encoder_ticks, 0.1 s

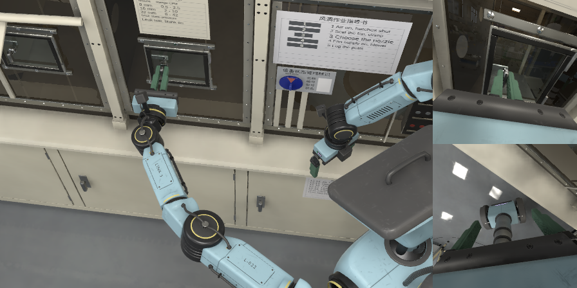R joints 148 9 -144 121 142 -43 58, 342 -98 980, 0 0 -100, 0 -100 0, 110. L joints 93 21 -104 37 22 31 79, 770 135 1113, 70 -71 0, -71 -70 1, 10. Torso joints 232. Camera -173 618 2707, 38 -26 -89, -60 -80 -3
3734,2153,404,3426,3666,1561,2703,110,3102,2291,861,2469,2304,2401,2945,10,232

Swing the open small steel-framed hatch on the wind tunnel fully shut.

3732,2153,403,3424,3665,1560,2701,110,3097,2275,861,2439,2295,2412,2929,0,232
